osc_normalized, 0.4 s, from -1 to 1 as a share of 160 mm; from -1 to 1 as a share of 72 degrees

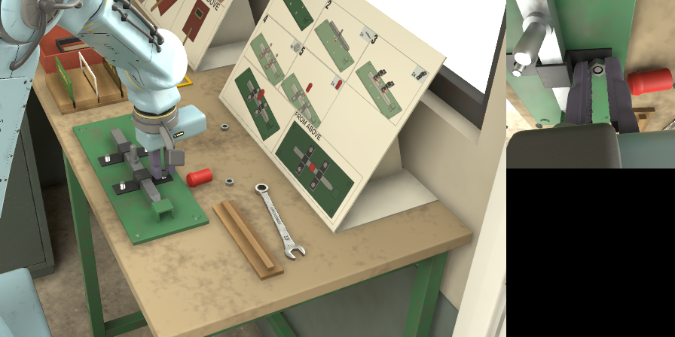R 406 178 949, 1 0 -100, 99 17 1, 12. Camera 111 -741 1667, 36 72 -60, 90 -43 2

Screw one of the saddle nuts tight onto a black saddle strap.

[0.006, 0.024, 0.000, 0.004, 0.006, -0.615, 1.00]
